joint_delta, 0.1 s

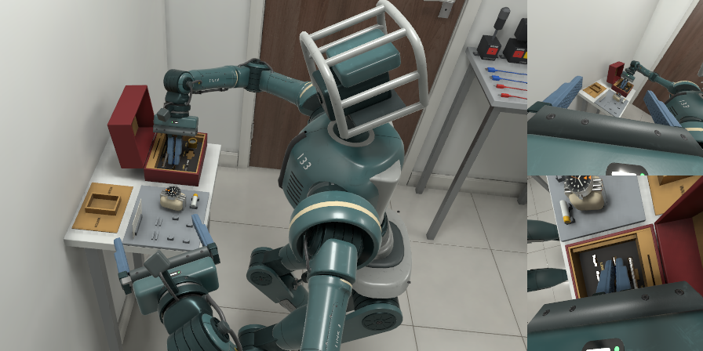R joints 69 46 -60 105 -84 86 -36, 450 -123 41, -2 47 -88, 100 3 0, 6. L joints 11 73 43 98 -39 84 -27, 351 383 347, 46 -88 -13, -88 -47 10, 110. Torso joints 251. Base. Camera 204 858 946, 0 -73 -68, -99 -9 9

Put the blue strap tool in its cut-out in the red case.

R495500498498498497492499 B500500500
